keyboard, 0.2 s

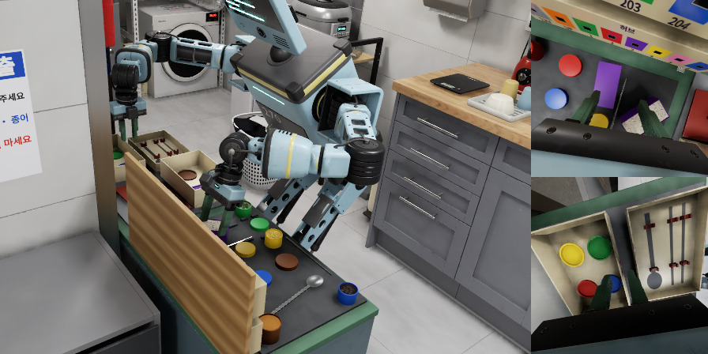R -392 798 1617, 0 100 0, 81 -1 59, 28. L -74 792 1132, -22 96 -19, -65 0 76, 66. Base. Camera 903, 4 49 87, 100 -8 0

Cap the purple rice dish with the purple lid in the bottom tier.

L> a4 f24 s33 k1 q1 j2
